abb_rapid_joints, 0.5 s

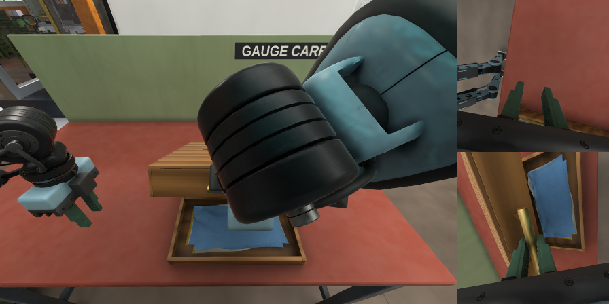R joints 136 16 -85 129 -92 96 23, 357 -23 269, 49 1 -87, -87 0 -49, 14. L joints 124 70 -97 126 -79 94 -32, 369 313 160, -9 -1 -100, 100 2 -9, 29. Torso joints 446. Base. Head 0 41. Camera 175 0 517, 75 0 -66, 0 -100 0
T_ROB_R: MoveAbsJ [135.7,16.4,-84.7,129.4,-91.9,95.9,22.6], vmax, fine, tool0;
T_ROB_R: g_MoveTo 13.9;
T_ROB_L: MoveAbsJ [123.7,69.5,-96.6,125.9,-79.4,93.7,-32.5], vmax, fine, tool0;
T_ROB_L: g_MoveTo 29.4;
Set_torso [445.9];
Set_base [0.0,0.0,0.0];
Set_head [0.0,41.3];

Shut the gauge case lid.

T_ROB_R: MoveAbsJ [128.5,13.2,-89.5,135.2,-94.8,93.2,31.7], vmax, fine, tool0;
T_ROB_R: g_MoveTo 0.0;
T_ROB_L: MoveAbsJ [123.6,69.6,-96.6,125.8,-79.5,93.6,-32.5], vmax, fine, tool0;
Set_base [0.1,-0.1,0.0];
Set_head [0.1,41.2];
